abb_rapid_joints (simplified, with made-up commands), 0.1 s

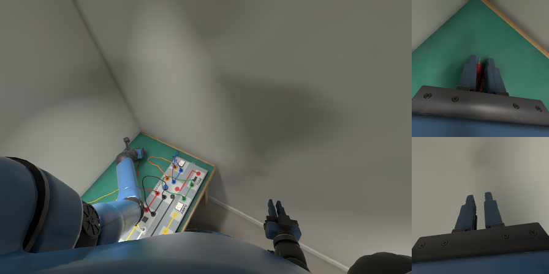R joints 0 -62 144 -1 -21 1, 285 -215 274, 87 0 -49, 0 100 0, 18. L joints 37 12 62 27 -37 141, 550 497 30, 65 16 -74, 24 -97 1, 18. Torso joints 824. Base. Camera 103 12 919, 56 9 -82, 16 -99 0
T_ROB_R: MoveAbsJ [-0.3,-61.6,143.7,-0.8,-21.3,0.8], v10, fine, tool0;
T_ROB_R: g_MoveTo 18.4;
T_ROB_L: MoveAbsJ [37.1,12.1,61.5,26.5,-36.8,140.9], v10, fine, tool0;
T_ROB_L: g_MoveTo 18.4;
Set_torso [824.2];
Set_base [0.0,0.0,0.0];

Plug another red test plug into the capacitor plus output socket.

T_ROB_R: MoveAbsJ [-0.7,-61.5,143.7,-1.6,-21.4,1.8], v40, fine, tool0;
T_ROB_L: MoveAbsJ [37.0,12.7,60.2,26.8,-36.2,140.7], v60, fine, tool0;
Set_base [0.2,-0.1,0.0];
